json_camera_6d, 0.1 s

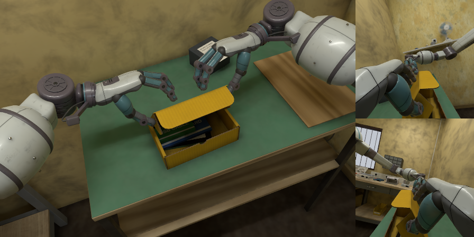R 109 -88 751, -33 90 30, -88 -18 -43, 66, tips 22 15 154, 29 102 155, 6 102 155. L -48 -28 725, 72 48 51, -62 77 14, 67, tips 21 -14 153, 30 -102 154, 6 -102 154. Base. Camera 710, -10 -63 -77
{"right": {"position": [0.109, -0.088, 0.751], "rotation": [0.332, 0.406, -0.851, -0.884, -0.181, -0.431], "gripper": 0.066, "thumb": [0.022, 0.015, 0.154], "index": [0.029, 0.102, 0.155], "middle": [0.006, 0.102, 0.155]}, "left": {"position": [-0.048, -0.028, 0.725], "rotation": [0.325, 0.412, -0.851, -0.618, 0.774, 0.139], "gripper": 0.067, "thumb": [0.021, -0.014, 0.153], "index": [0.030, -0.102, 0.154], "middle": [0.006, -0.102, 0.154]}, "base": [0.000, 0.000, 0.000]}

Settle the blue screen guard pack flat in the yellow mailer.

{"right": {"position": [0.113, -0.097, 0.752], "rotation": [0.332, 0.400, -0.854, -0.882, -0.189, -0.432], "gripper": 0.063, "thumb": [0.022, 0.018, 0.153], "index": [0.029, 0.102, 0.155], "middle": [0.006, 0.102, 0.155]}, "left": {"position": [-0.058, -0.031, 0.722], "rotation": [0.322, 0.410, -0.854, -0.614, 0.777, 0.141], "gripper": 0.061, "thumb": [0.022, -0.020, 0.153], "index": [0.030, -0.102, 0.154], "middle": [0.006, -0.102, 0.154]}, "base": [0.000, 0.000, 0.000]}
